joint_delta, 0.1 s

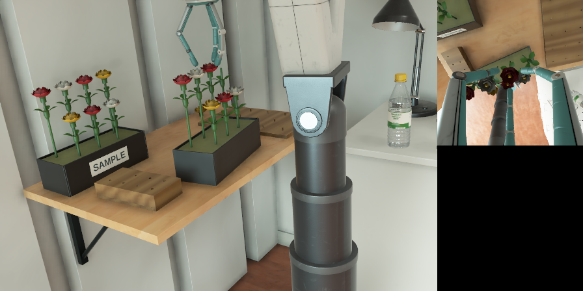R joints 76 69 -67 124 -89 100 19, 362 -254 274, 0 0 -100, -82 -57 0, 56, tips 0 -34 200, 30 17 199, -30 17 199. Torso joints 510. Base. Camera -235 845 498, 45 -82 -35, -89 -44 -10

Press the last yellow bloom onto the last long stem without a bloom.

R533499521473526542544502t500500500i500500500m499501500 B500500500
